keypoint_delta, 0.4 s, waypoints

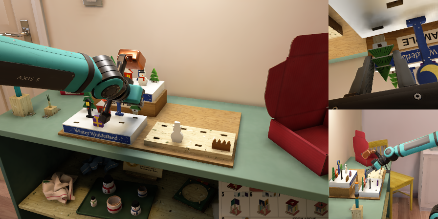R -95 360 772, 24 64 73, -95 0 32, 30. Camera 454, 0 45 90, 100 1 0

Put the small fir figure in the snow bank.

R499506500491499503509499497
